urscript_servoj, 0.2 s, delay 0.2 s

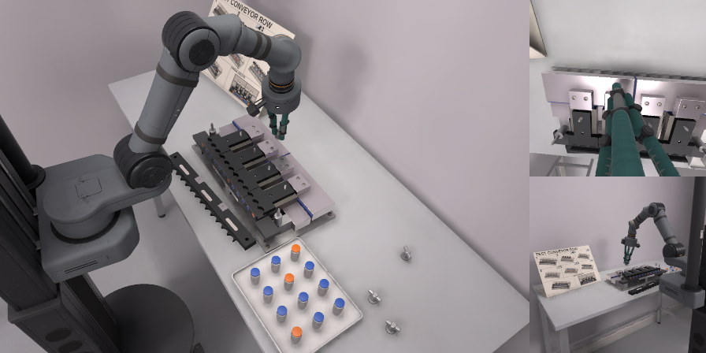R joints -4 -6 24 98 -5 59 -66, 609 119 947, 11 16 -98, 81 -59 -1, 18. Torso joints 709. Base. Camera 209 -660 1746, 27 60 -75, 92 -40 1
servoj([-0.0677, -0.0964, 0.4262, 1.7136, -0.0855, 1.0251, -1.1593])
rq_move(220)
set_torso([0.709])
set_base([0.000, 0.000, 0.0000])

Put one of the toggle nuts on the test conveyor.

servoj([-0.0926, -0.2332, 0.2793, 1.9447, 0.0156, 0.9518, -1.4025])
rq_move(255)
